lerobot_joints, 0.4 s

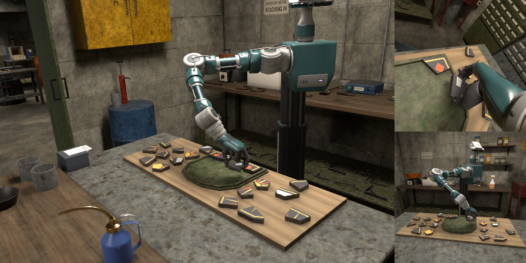R joints 70 93 -101 102 128 -48 -88, 358 -376 85, 1 -1 -100, 32 95 0, 48, tips 15 15 124, 24 78 125, 7 78 125, -10 42 56, -22 42 51. Torso joints 771. Base. Camera 1536 -539 636, -95 2 -32, 4 100 -6
{"j1.pos": 69.8, "j2.pos": 92.7, "j3.pos": -100.6, "j4.pos": 101.9, "j5.pos": 127.6, "j6.pos": -48.5, "j7.pos": -87.5, "grip.pos": 50, "thumb_x.pos": 14.8, "thumb_y.pos": 14.8, "thumb_z.pos": 124.3, "index_x.pos": 24.1, "index_y.pos": 77.8, "index_z.pos": 125.3, "middle_x.pos": 6.5, "middle_y.pos": 77.7, "middle_z.pos": 124.9, "ring_x.pos": -10.0, "ring_y.pos": 42.1, "ring_z.pos": 56.1, "little_x.pos": -22.0, "little_y.pos": 42.0, "little_z.pos": 51.1, "t1.pos": 770.8, "forward.pos": 0.0, "left.pos": 0.0, "turn_left.pos": 0.0}

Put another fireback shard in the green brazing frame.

{"j1.pos": 65.7, "j2.pos": 108.7, "j3.pos": -105.4, "j4.pos": 111.3, "j5.pos": 132.3, "j6.pos": -36.4, "j7.pos": -87.0, "grip.pos": 35, "thumb_x.pos": 18.4, "thumb_y.pos": 52.6, "thumb_z.pos": 113.1, "index_x.pos": 22.5, "index_y.pos": 58.3, "index_z.pos": 121.4, "middle_x.pos": 5.8, "middle_y.pos": 58.0, "middle_z.pos": 118.9, "ring_x.pos": -10.4, "ring_y.pos": 41.5, "ring_z.pos": 56.7, "little_x.pos": -21.6, "little_y.pos": 42.0, "little_z.pos": 50.9, "t1.pos": 770.9, "forward.pos": 0.0, "left.pos": 0.0, "turn_left.pos": 0.0}
